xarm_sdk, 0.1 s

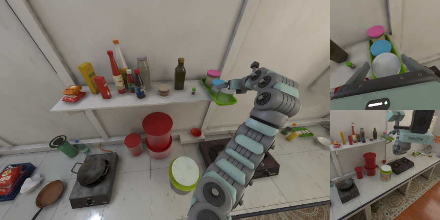R 349 -755 898, 50 -61 -61, -77 -63 0, 110. Base. Camera 273 -64 1253, 47 -56 -68, -77 -64 0
arm.set_servo_cartesian([349.4, -755.3, 898.5, 179.9, -52.3, -50.6])
arm.set_gripper_position(850)
base.move(0.0, 0.0, 0.0)

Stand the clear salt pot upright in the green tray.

arm.set_servo_cartesian([348.1, -753.8, 900.5, 179.9, -52.2, -50.6])
base.move(-0.2, -0.2, 0.0)
